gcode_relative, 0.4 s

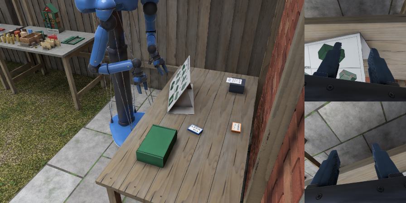R 256 -109 62, 21 0 -98, 0 100 0, 60. L 251 169 95, 58 0 -82, 0 100 0, 50. Base. Camera 1377 -1252 1057, -55 61 -57, 76 65 -4

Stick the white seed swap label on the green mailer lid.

M100 (base) -10.4 66.0 -1.5
